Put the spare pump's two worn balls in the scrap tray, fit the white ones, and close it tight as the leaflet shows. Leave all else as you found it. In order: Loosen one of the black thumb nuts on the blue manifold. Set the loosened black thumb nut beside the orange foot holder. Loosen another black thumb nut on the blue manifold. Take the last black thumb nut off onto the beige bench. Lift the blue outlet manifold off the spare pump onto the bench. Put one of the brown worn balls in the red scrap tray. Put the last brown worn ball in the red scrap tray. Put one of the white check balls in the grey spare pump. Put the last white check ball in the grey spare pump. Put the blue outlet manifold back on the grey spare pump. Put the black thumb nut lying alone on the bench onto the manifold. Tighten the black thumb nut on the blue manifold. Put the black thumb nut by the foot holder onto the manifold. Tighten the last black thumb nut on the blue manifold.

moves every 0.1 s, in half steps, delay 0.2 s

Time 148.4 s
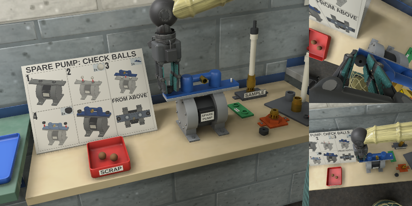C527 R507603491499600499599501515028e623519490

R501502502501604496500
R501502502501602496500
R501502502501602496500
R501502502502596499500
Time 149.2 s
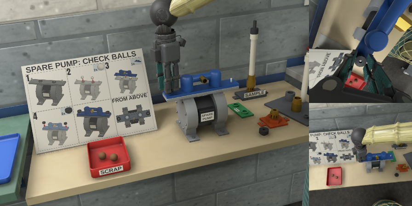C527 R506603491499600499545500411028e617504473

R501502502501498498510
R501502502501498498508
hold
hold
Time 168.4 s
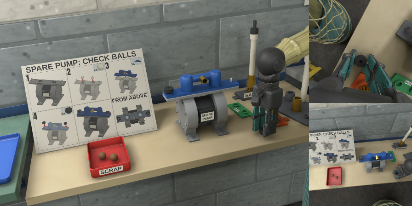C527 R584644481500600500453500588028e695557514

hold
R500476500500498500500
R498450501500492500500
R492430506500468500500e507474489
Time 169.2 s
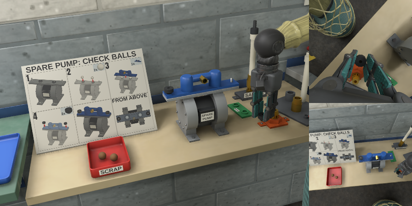C527 R582626483499600500423499564028e696551512

R479434517500414500500e487500503
R478436519501412498500
R476436521501412498500
R471440523500414500500
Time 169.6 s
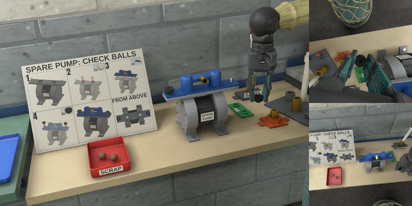C527 R578611487500600500400500504028e694551512

R470442529500414500500e473510509
R469448533500414500500e468516512
R466454537500414500500
R463468540500414500500
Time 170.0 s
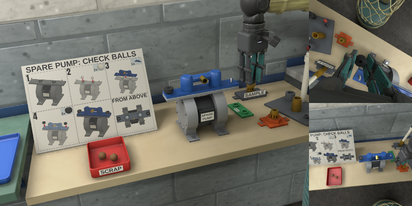C527 R572598493500600500418500442028e688553514

R462482544500416500500
R464496542502428501500
R470504536502444501500
R482514520502466501500
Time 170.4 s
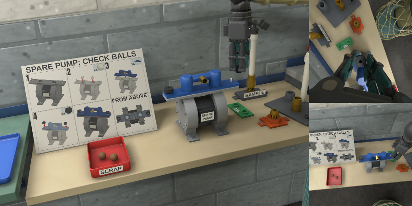C527 R564594502500600499466499406028e680557517

R494522509502486501500
R499518504502496501500
R500506500500498500500
R499500498
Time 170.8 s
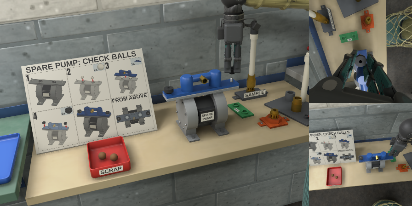C527 R561597505500600500482500402028e678560518

hold
hold
R500506500e499510502
R500510500
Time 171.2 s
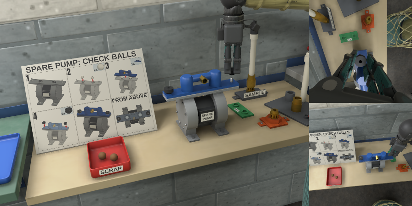C527 R561597505500600500482500402028e678560518

R500512500
R498512499
R498514499
R500514500
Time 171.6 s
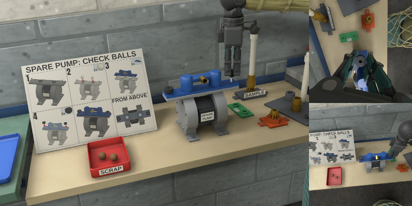C527 R561600505500600500482500402028e678562518

hold
hold
hold
R498506499
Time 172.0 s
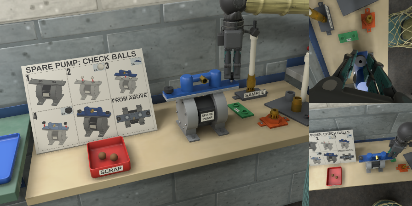C527 R561601505500600500482500402028e678563519

R498512499500508500500
R500510500500544500500
R500502500500580500500
R500502500500598500500e504476493
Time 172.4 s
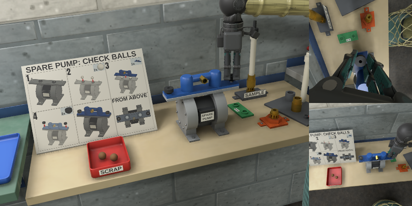C527 R561603505500600500468500405028e678562518

R500502500500602500500
R500502500500602500500
R498502499501604498500e504468491
R498502499501604498500
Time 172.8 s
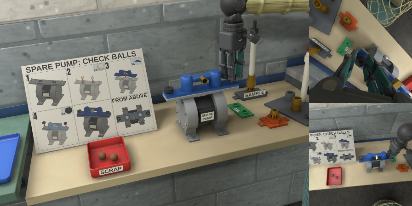C527 R561603505500600500412500452028e680556516

R500502500500602500500
R500502500501602498500e501468488
R500502500501606498500
R500502500501608498500
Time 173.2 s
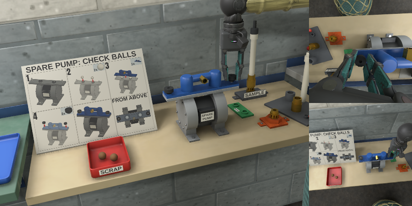C527 R561603505500600500404500528028e680548514

R500502500501608498500e498462485
R500502500501606498500
R500502500501606498500
R500502500501608498500
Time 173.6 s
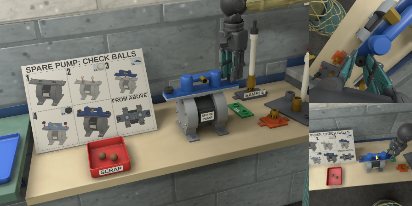C527 R561603505499600500454500589028e680540511

R500502500501608498500e493458480
R500502500501608498500
R500502500501608498500
R500502500501606498500
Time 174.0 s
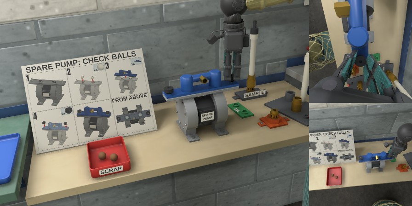C527 R561603505499600500534500594028e680531506

R500502500501608498500
R500502500501608498500e487454470
R502502501501608498500
R502502501501606498500
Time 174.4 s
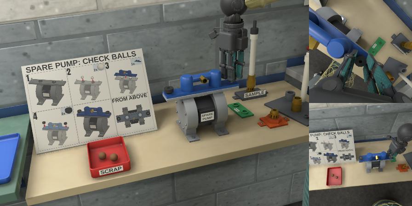C527 R561603505499600500591501540028e678520499

R502502501501606498500
R501502502501608498500
R501502502501608496500
R501502502501608496500
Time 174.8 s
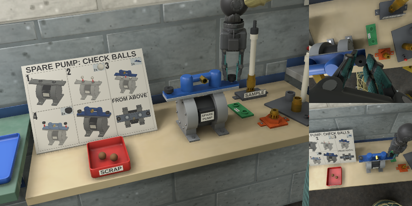C527 R561603505499600500592501462028e674509491

R501502502501606496500
R501502502501578496500e472462464
R501502502501536496500
hold
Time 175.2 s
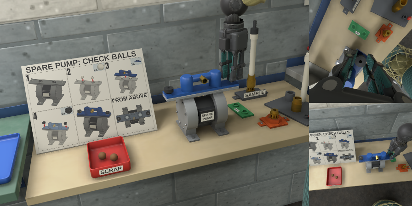C527 R561603505499600500543500410028e668498481

hold
R501502502501500498510
R501502502501500498509
hold
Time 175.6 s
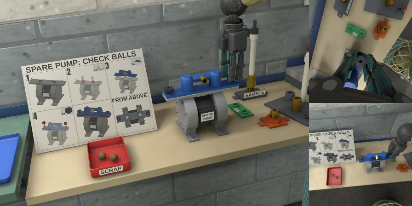C527 R561603505500600500539500408030e667498481

hold
R499498498500488500500
R500500500500452500500
R500502500500414500500
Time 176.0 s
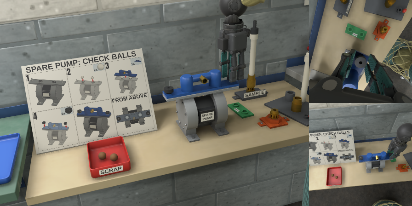C527 R561603505500600500542500409037e667498481

R500502500498398499500
R500500500498396501500
R500500500499398502500
R500500500500398500500
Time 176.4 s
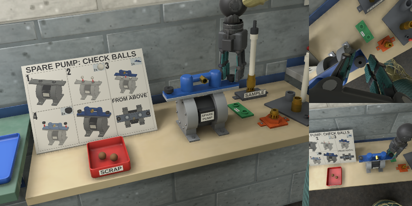C527 R561603505500600500591500459037e673508491

R499500498500396500500
R499500498498396499500
R500500500498396499500
R499500502499396502500
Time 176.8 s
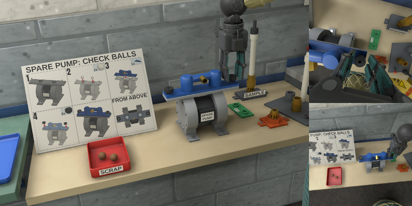C527 R561603505500600500594500535037e677519499

R498500499499398502500e510552532
R499500498500398500500
R498500499500396500500
R498500499498396499500
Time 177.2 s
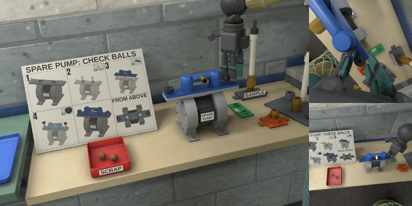C527 R561603505500600500542500591037e680530505

R501500498498396499500
R501502498500398500500
R501500498500398500500e501546521
R498500499500396500500
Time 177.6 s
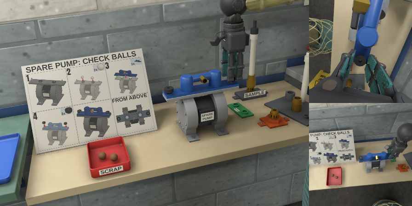C527 R561603505500600500465500594037e680539510

R498502501500396500500
R500500500500398500500
R501498498500398500500
R500500500500396500500e496538514
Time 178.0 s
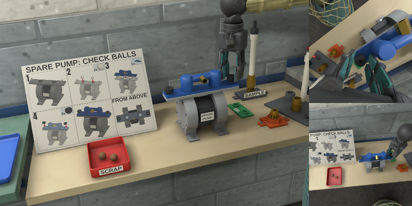C527 R561603505500600500409500542037e680547514

R498500499498396499500
R498500499498396499500
R501500498500398500500
R501500498500406500500e496530509
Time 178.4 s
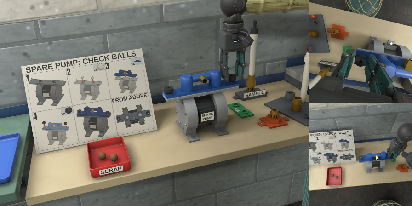C527 R561603505500600499406500465037e680555516

R500500500500444500500
R498500499500482500500
hold
hold
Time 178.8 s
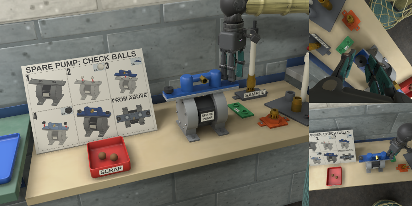C527 R561603505500600500430500428037e679559518

R500500500500500500482
R500500500
hold
hold
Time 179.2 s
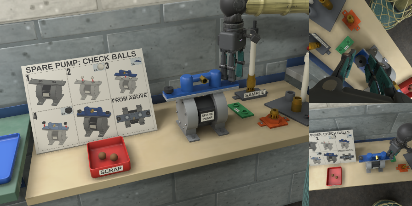C527 R561603505500600500430500428029e679559518

R500500500500510500500
R500500500500548500500
R500500500501586498500e502474492
R500500500501602498500
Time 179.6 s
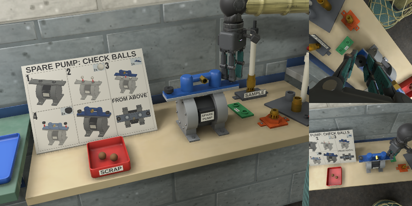C527 R561603505500600500420500440028e679558517

R500502500501604498500
R500502500501604498500e501468490
R500502500501604498500
R500502500501604498500
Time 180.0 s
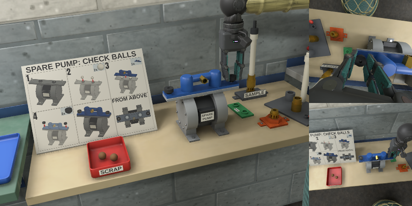C527 R561603505499600500401500513028e680551515

R500502500501604498500
R500502500501604498500e498464485
R500502500501602498500
R500502500501604498500
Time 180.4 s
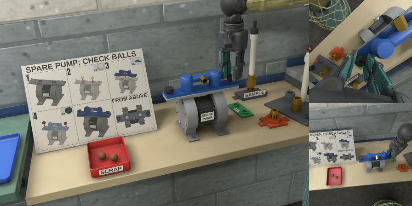C527 R561603505499600500439500579028e680543512

R500502500501604498500
R500502500501604498500e494462482
R500502500501604498500
R500502500501602498500
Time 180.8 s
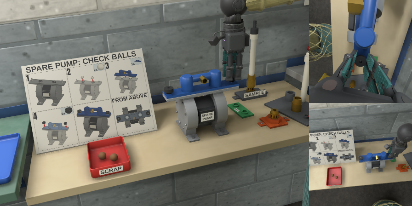C527 R561603505499600500513500599028e680534508

R500502500501604498500
R500502500501604498500
R500502500501604498500
R501502502501604498500
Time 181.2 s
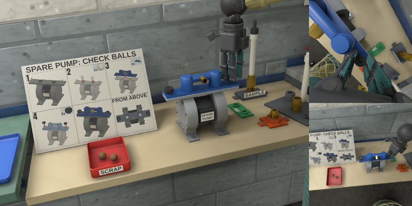C527 R561603505499600500579500561028e678524502

R501502502501604498500e485454469
R501502502501604498500
R501502502501602498500
R501502502501602496500
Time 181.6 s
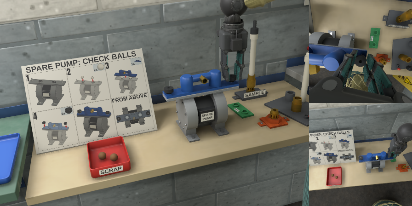C527 R561603505499600499599501487028e676514495

R501502502501604496500
R501502502501604496500
R501502502501594496500
R501502502501556496500
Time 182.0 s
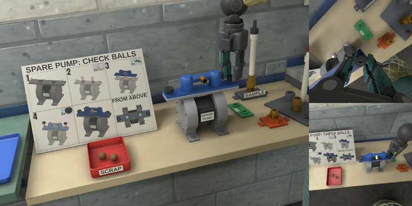C527 R561603505499600499561500421028e670502485

hold
R501502502501502498500
hold
hold
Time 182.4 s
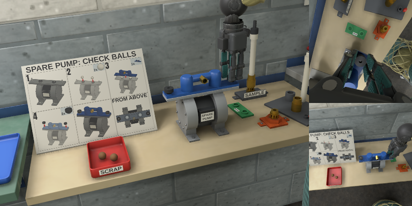C527 R561603505500600499540500408028e668498481

R501502502502498499510
R501502502502498499508
hold
hold
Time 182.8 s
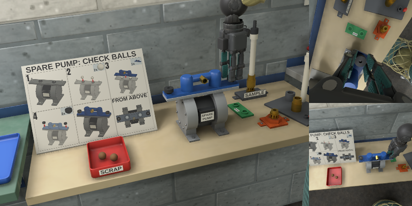C527 R561603505500600500540500408037e668498481

R499498498500490500500
R499500498500452500500e519532530
R500502500498414499500
R501502502498398499500
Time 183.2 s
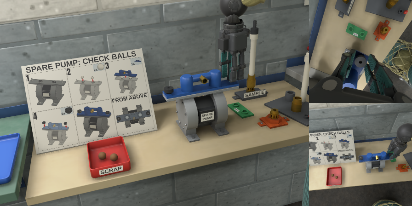C527 R561603505500600501553500415036e669500484

R500498500499396502500
R499498498500398500500
R500500500500396500500
R499502502498396499500
